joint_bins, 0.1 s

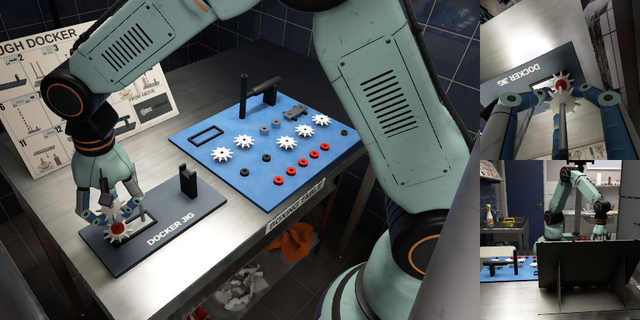R joints -27 22 101 -5 50 -2, 431 218 95, 0 -1 -100, 85 52 0, 32, tips 0 -21 145, 23 11 146, -23 11 146. Torso joints 283. Base. Camera -13 423 598, 47 -60 -65, -76 -64 4

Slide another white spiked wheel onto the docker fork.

128 128 128 128 128 128 31 128 126 128 129 128 128 126 129 128 128 128 128 128
